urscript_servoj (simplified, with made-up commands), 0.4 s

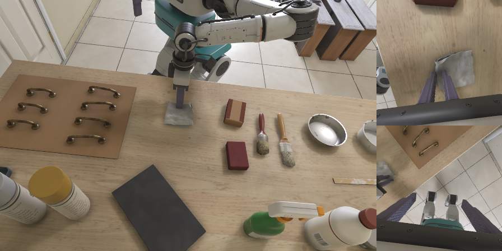R joints 136 -2 -97 71 -43 97 -107, 365 69 250, 0 0 -100, 0 -100 0, 128. L joints -24 111 23 126 99 -76 -1, 361 359 14, 6 6 -100, 70 70 9, 18. Torso joints 230. Camera 728 748 666, -41 -37 -83, -75 65 8
right: servoj([2.3773, -0.0401, -1.7014, 1.2326, -0.7585, 1.6976, -1.8694])
right: rq_move(0)
left: servoj([-0.4242, 1.9357, 0.4004, 2.1918, 1.7290, -1.3352, -0.0252])
left: rq_move(219)
set_torso([0.230])

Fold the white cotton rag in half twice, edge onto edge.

right: servoj([2.3770, -0.0435, -1.7016, 1.2269, -0.7584, 1.7002, -1.8711])
left: servoj([-0.4320, 1.9369, 0.3947, 2.1887, 1.7211, -1.3303, -0.0271])
left: rq_move(236)
